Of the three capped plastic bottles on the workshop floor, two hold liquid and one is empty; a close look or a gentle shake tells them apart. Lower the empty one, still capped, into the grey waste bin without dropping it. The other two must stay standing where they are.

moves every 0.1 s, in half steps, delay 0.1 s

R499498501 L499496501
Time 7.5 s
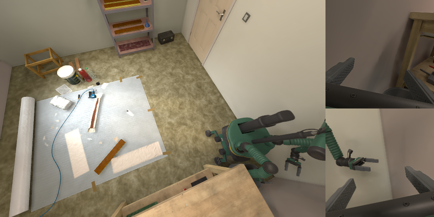C567 R800832203599507492492494400110e734752230 L886851206455512412412507546110e901767280

R508498503 L497498500503498500500
R522498506 L499498499507496499500
R542496510 L500498494513492499500
R556496513 L500498492520488501500
R555498512 L499498490524484499500
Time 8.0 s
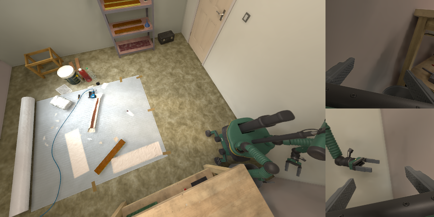C567 R807832204599507492492494400110e736752230 L886852205458518411410504543110e899765280

R542498510 L500498489527482499500
R524498505 L500498489530482500500
R508496503 L500498489530480500500
L500498489527478499500
L499498490527478499500
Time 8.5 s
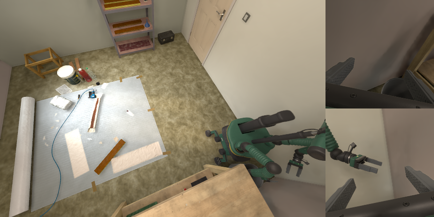C567 R815832206599507492492494400110e740751230 L886852202473541413404495527110e885752279

L500498492527478499500
L502496490526476498500
L502498490526476498500
L502498490526476498500
L502496493524476497500
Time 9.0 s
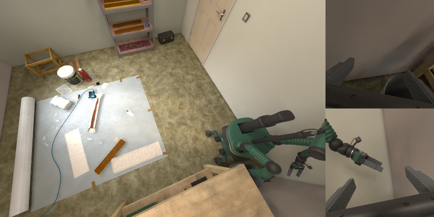C567 R815832206599507492492494400110e740751230 L887853199491561421400491504110e867743279

L502496493524474497500
L502496493524474497500
L502496493523474495500
L502496493520476495500
L500496494519478496500
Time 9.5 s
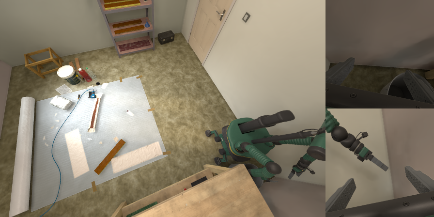C567 R815832206599507492492494400110e740751230 L887852197508575435402495481110e855739281

L499496499514482498500
L501496499509486497500
L501496499504492499500
hold
hold
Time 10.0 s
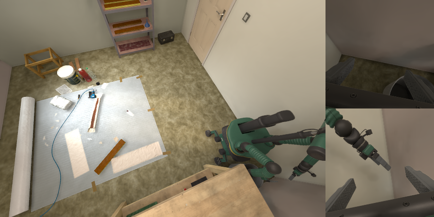C567 R815832206599507492492494400110e740751230 L888852196520581445406500467110e852739281

hold
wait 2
R499496501
hold
R500496503
R500496503
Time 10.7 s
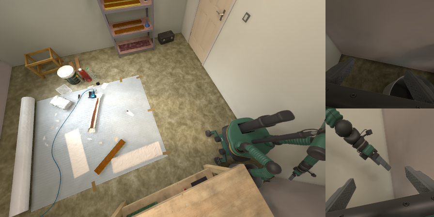C567 R815832206599507492492494400110e740751230 L888852196519581445406500467110e852739281

hold
hold
B497500500
B490500500
B479499500
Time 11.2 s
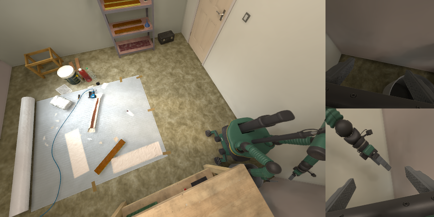C567 R815832207599507492492494400110e740751231 L888852197519581445406500467110e852739281

B469499500
B460499500
B452499500
B445498500
B440498500
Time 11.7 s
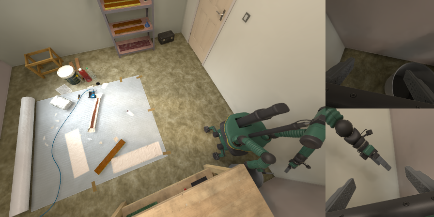C567 R811832225599507492492494400110e736751249 L884852214519581445406500467110e848738299

B437498500
B435498500
B434498500
B435498500
B439498500
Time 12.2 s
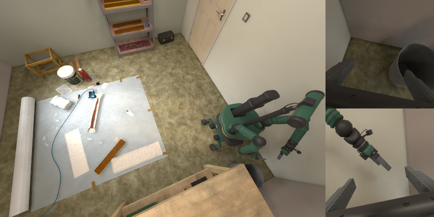C567 R802832263599507492492494400110e728751283 L875852253519581445406500467110e840738334

B444498499
B449499499
B456499500
B465499500
B475499500
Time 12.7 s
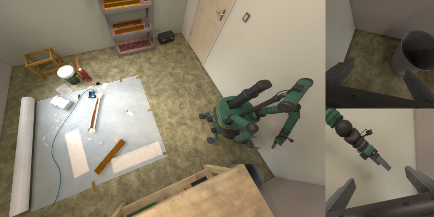C567 R795831291599507492492494401110e721751313 L869852281519581445406500467110e833739363

B485499500
hold
hold
hold
hold
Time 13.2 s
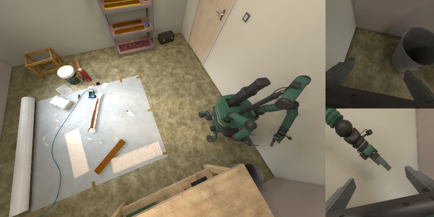C567 R794832296599507492492494400110e719751320 L867852285519581445406500467110e831739370

hold
hold
hold
B500498498
B499494493
B497487486
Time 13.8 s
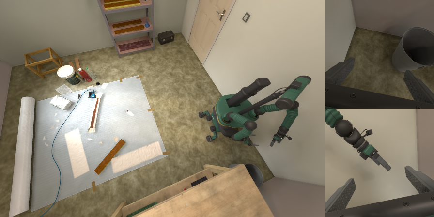C567 R794832296599507492492494401110e719751320 L867852285519581445406500467110e831739370

B495480478
B494473471
B492468464
B491463458
B489458452
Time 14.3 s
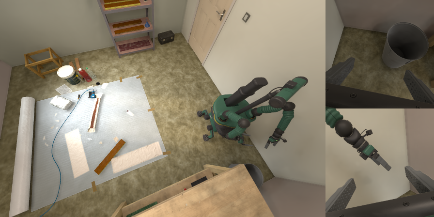C567 R773832294598507482483494402110e700751326 L844852277514581444403500476110e816738365

B488453447
B486448441
B485444436
B484440433
B483438430
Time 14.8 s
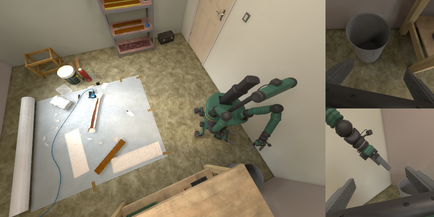C567 R724832299592507462462494408110e660751345 L791853267501581442400500498110e782738359

B482436427
B481434424
B481432423
B481432423
B481432423
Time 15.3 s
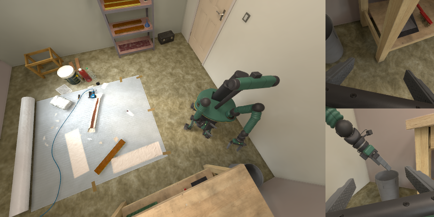C567 R664832321577507437437494422110e615751384 L718852272485581444403500526110e736739362

B481432423
B481433424
B481435426
B482438429
B484441433
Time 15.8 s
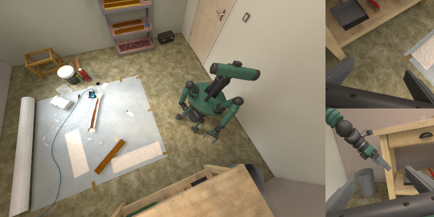C567 R614832357558507419419494442110e582751435 L654852295471581450414500551110e691739379

B485445437
B486448441
B488452446
B489457452
B491463458
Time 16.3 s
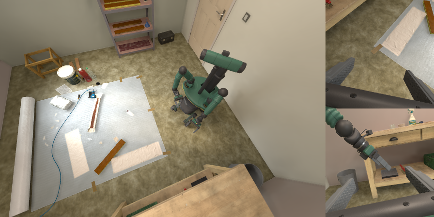C567 R577832405534507406406494465110e567751483 L598852334458581459430500572110e660739402

B492469464
B494474471
B495480478
B497487485
B499493492
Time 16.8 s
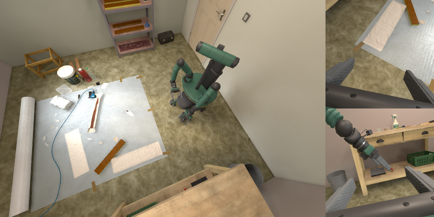C567 R563832431522507403403494478110e564751509 L576852358454581465440500580110e646739417

hold
hold
hold
hold
hold
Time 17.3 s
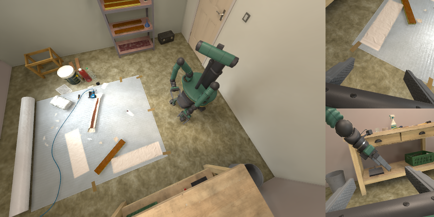C567 R562832433520507402402494479110e564751512 L573852360453581466441500581110e644739419

hold
hold
hold
B502498499
B505495499
B508492498
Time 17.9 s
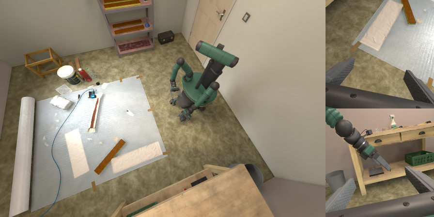C567 R562832434520507402402494479110e564751512 L573852361453581466442500581110e644739419

B511490497
B513488497
B516486497
B518483496
B521480495
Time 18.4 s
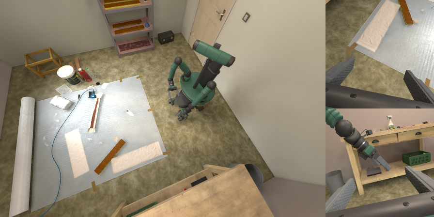C567 R553832437519507402402494480110e555751515 L563852364452581467442500582110e635739421

B523478494
B525476494
B527474493
B530472493
B532470492
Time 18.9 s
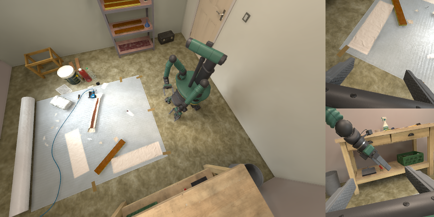C567 R534832444517507402402494483110e539751523 L543852371452581468444500583110e616739427

B534468492
B536466491
B538464491
B540462490
B542460490
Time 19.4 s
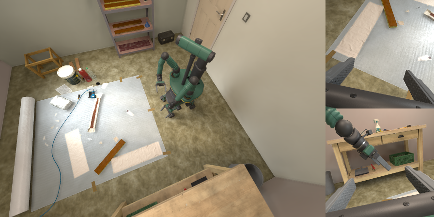C567 R507832455514507401401494486110e514751534 L514852382451581469447500585110e588739435

B543459490
B544458489
B546456488
B548455488
B549454489
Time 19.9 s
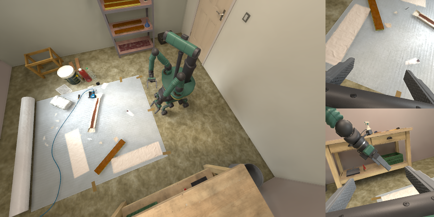C567 R474832471510507401401494490110e484751549 L477852397449581471451500587110e554739447

B549452488
B550451488
B551451488
B552451487
B553450487
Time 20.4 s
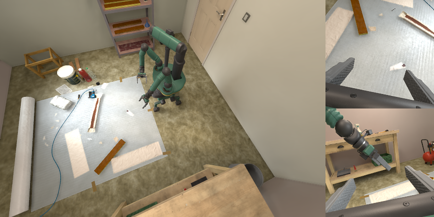C567 R437832490505507400400494494110e450751568 L436852416448581474455500589110e515738463

B553449487
B553449487
B554448486
B555448487
B555449488
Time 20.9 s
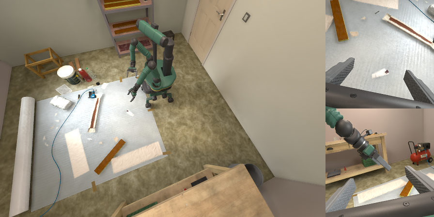C567 R399831513500507400400493500110e416751590 L394851440446581476459500591110e475739482

B553449487
B552449487
B552450487
B552450487
B552451487
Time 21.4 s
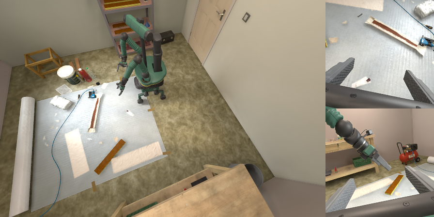C567 R360831537495507400400494505110e381751613 L352852464446581479464500593110e435739502

B551451487
B549452488
B548453488
B548455488
B547456489
